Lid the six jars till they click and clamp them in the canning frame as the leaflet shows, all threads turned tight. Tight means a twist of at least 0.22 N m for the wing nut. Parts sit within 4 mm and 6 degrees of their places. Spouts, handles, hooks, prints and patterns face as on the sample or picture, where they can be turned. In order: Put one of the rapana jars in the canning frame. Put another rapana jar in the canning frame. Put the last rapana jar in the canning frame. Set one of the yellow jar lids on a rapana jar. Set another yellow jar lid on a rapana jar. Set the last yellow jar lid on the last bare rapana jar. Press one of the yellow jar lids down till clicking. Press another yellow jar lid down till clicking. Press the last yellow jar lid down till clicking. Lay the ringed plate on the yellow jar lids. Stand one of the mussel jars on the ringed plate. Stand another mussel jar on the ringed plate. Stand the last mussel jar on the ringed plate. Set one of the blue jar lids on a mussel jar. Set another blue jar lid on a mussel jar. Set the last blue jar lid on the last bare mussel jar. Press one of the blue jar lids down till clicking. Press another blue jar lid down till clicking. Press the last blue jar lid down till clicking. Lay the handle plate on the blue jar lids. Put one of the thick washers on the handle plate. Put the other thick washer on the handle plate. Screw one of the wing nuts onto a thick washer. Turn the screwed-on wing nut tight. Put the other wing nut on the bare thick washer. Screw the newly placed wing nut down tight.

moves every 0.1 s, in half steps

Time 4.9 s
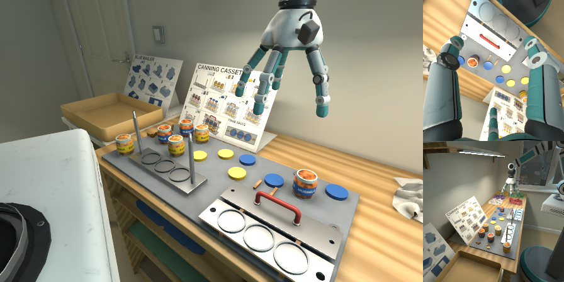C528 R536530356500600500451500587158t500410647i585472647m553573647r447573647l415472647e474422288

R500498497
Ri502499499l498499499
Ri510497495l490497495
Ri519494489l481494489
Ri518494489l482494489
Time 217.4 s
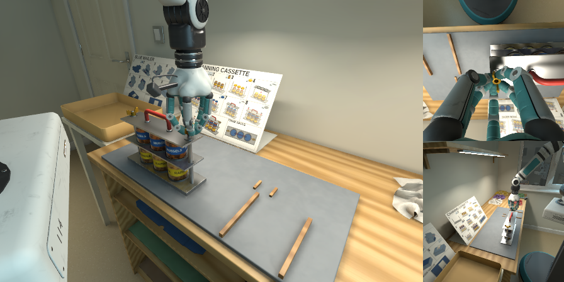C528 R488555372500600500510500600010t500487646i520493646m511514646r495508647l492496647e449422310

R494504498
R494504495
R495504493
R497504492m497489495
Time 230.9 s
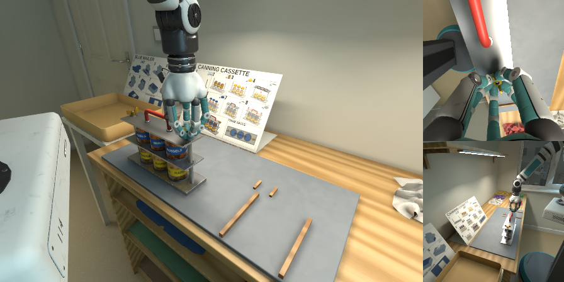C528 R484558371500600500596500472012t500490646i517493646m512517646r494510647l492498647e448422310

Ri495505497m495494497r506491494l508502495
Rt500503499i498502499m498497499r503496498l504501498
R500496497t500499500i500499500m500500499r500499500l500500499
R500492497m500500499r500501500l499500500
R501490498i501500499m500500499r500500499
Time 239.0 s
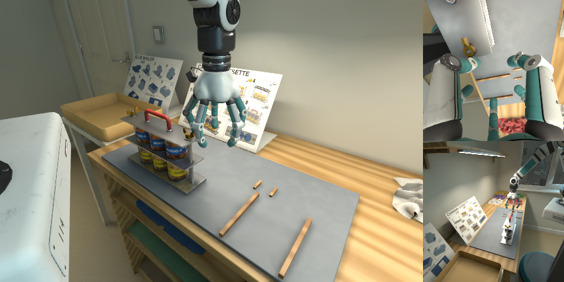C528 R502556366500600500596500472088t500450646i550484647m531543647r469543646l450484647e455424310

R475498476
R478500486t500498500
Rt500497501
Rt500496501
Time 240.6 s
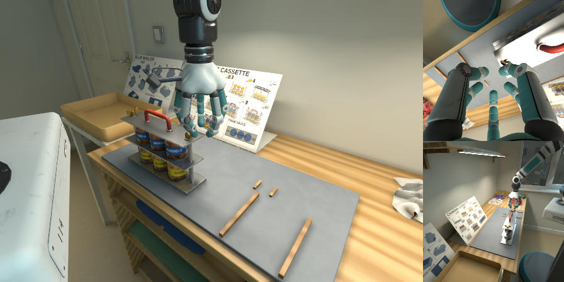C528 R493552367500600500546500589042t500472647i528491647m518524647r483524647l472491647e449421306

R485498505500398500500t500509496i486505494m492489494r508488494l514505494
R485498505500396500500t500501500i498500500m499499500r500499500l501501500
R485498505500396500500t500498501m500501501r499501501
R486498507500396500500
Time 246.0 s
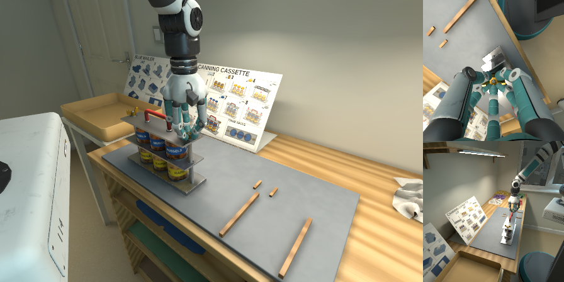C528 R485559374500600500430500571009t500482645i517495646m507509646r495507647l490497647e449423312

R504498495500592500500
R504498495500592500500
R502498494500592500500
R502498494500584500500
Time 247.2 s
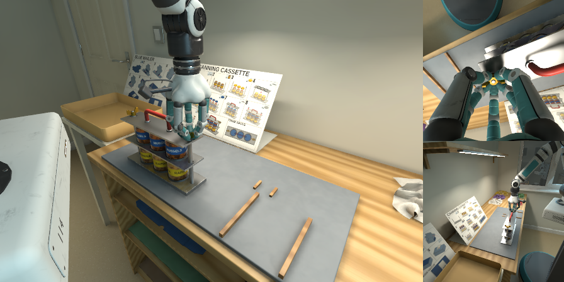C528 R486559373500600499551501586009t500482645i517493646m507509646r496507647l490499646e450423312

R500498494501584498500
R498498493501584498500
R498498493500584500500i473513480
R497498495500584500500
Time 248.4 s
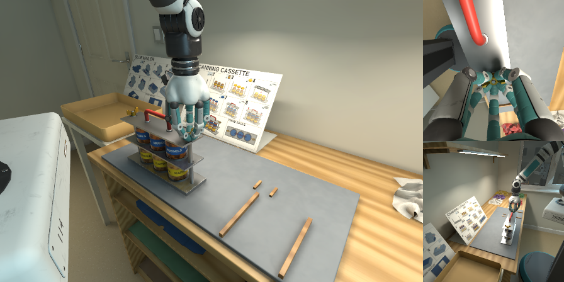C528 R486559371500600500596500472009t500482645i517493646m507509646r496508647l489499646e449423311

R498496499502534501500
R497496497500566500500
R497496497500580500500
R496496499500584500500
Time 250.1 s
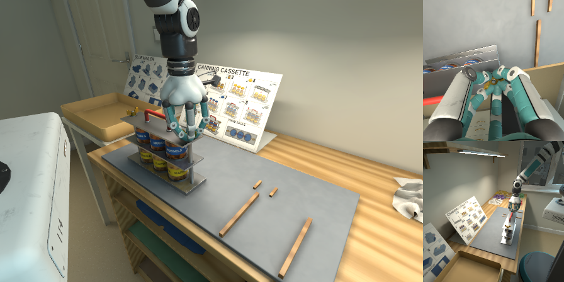C528 R484559372501600500473500404012t500482646i516488647m511508647r502511645l491506644e448422311

Rm499500500r499500500l500499500
Rt500499500i501501500m499500500l500499500
Rm499500499r500499499l500498499
Rt500497500i503501500m500502499r499501499l499497499
Rt500492500i508501500m502507499r493504500l492493500
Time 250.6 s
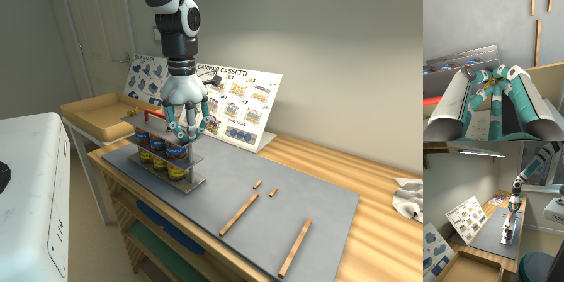C528 R484559372501600500472500404017t500480646i517487647m513509647r500513646l488506644e448422311

Rt500488500i513501499m505512499r489510500l483487500
Rt500487501i517500499m506514500r486514501l477484501
Rt500491501i517501499m506513500r486511501l476482501
Ri512502500l482483501
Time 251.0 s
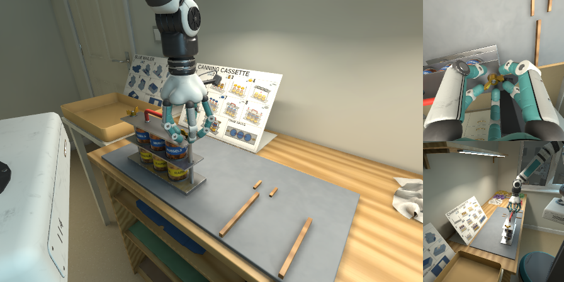C528 R484559372501600500472500404044t500466647i533488645m518522646r487524646l468492645e449422311

R500496497t500499500i501501501r494502500l497495502
R500478497t500502500i495501501r497501500l505502502
R498456496l508505501
R498428496t500502500i496501500
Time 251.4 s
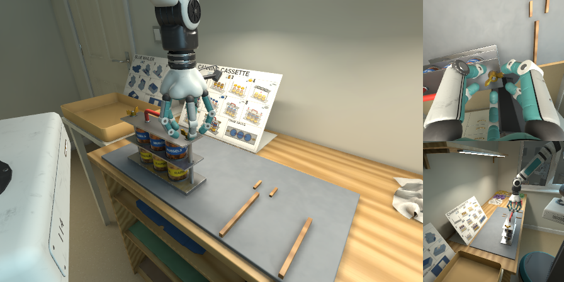C528 R484554372501600500472500404050t500466647i534489646m520526646r481527647l465488647e447421308

R500404497
R500394497
R500398497i499500500
R500422497
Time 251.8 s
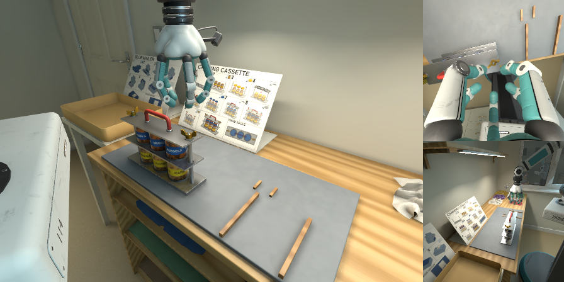C528 R484533372501600501472501404050t500467647i532490646m520527646r481527647l468490646e440418296

R500450497499500502500
R500476500
hold
hold
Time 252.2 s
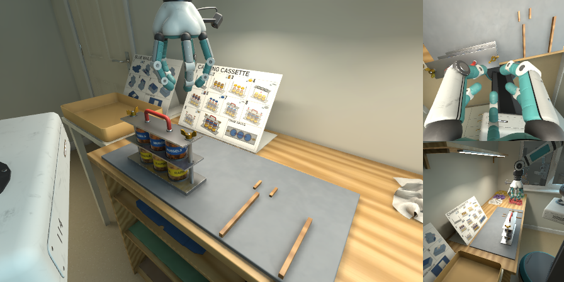C528 R484526372500600500472500404050t500467647i531490646m520527646r481527647l468490646e438417293

hold
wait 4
R503500497
hold
R500498497
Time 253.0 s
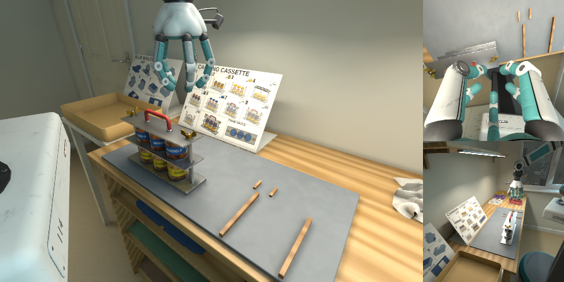C528 R485527372500600500472500404050t500467647i531490646m520527646r481527647l468490646e438417294

hold
hold
hold
hold
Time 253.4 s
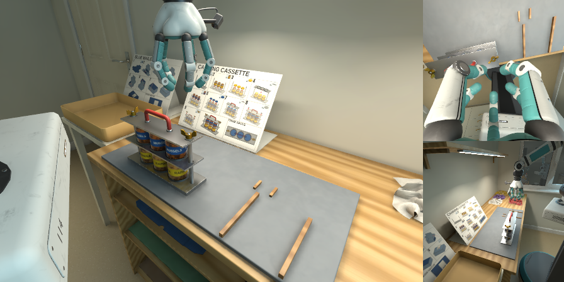C528 R484527372500600500472500404050t500467647i531490646m520527646r481527647l468490646e438417293

hold
hold
hold
hold
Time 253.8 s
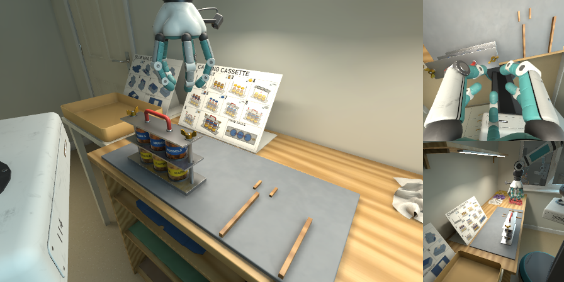C528 R484527372500600500472500404050t500467647i531490646m520527646r481527647l468490646e438417293

done
